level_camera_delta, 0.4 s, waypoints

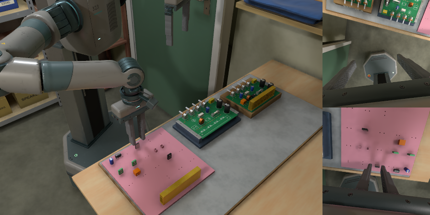R -97 688 675, 1 100 0, -77 0 -63, 28. L 52 488 1033, 0 100 0, -47 0 -88, 128. Base. Camera 753, -2 64 77, 100 2 0

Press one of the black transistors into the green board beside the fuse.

R498505498500499500500 L501500501500500500500 B500500500
